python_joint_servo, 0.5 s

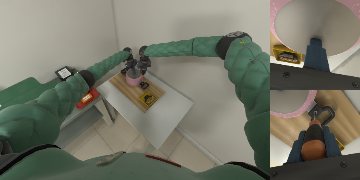R joints 83 18 -114 77 89 -64 -137, 856 -8 950, 0 0 -100, 30 -95 0, 29. L joints 57 13 -62 44 -102 85 72, 927 75 865, -28 -32 -90, 76 -65 0, 0. Torso joints 912. Base. Head 5 53. Camera 140 6 1662, 58 5 -81, 8 -100 0
right.servo_j([1.457, 0.315, -1.982, 1.339, 1.558, -1.111, -2.400])
right.gripper.move(0.029)
left.servo_j([0.986, 0.223, -1.083, 0.761, -1.776, 1.491, 1.265])
left.gripper.move(0.000)
torso.move(0.912)
base.move(0.000, 0.000, 0.000)
head.move(0.082, 0.934)

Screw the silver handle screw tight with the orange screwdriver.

right.servo_j([1.458, 0.316, -1.988, 1.336, 1.560, -1.100, -1.298])
right.gripper.move(0.000)
left.servo_j([0.984, 0.218, -1.085, 0.748, -1.780, 1.482, 1.256])
head.move(0.080, 0.932)
